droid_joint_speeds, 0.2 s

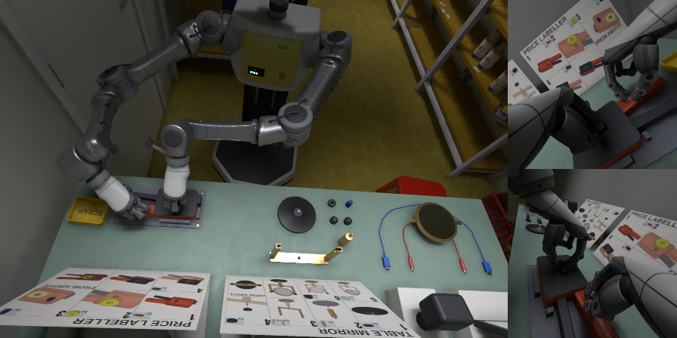R joints 54 56 -32 77 103 -71 -23, 729 -308 877, -13 29 -95, 65 74 14, 6, tips 17 39 134, 25 62 136, 6 62 135, -11 43 71. L joints 92 4 -79 71 53 -86 96, 689 -211 886, 0 0 -100, -99 -14 0, 11, tips 16 -37 134, 25 -64 134, 7 -64 136, -11 -45 62. Torso joints 597. Base. Camera 1022 28 1731, -51 -1 -86, -16 98 8

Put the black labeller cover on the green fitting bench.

[-0.04, -0.02, 0.00, -0.01, -0.01, 0.02, -0.04, 0.94, 0.000, 0.000, 0.000, 0.000, 0.000, 0.000, 0.000, 0.000, 0.000, 0.000, 0.000, 0.000, 0.01, 0.01, 0.01, 0.01, 0.01, -0.01, -0.01, 1.00, 0.000, 0.000, 0.000, 0.000, 0.000, 0.000, 0.000, 0.000, 0.000, 0.000, 0.000, 0.000, 0.000, 0.000, 0.000, 0.00]
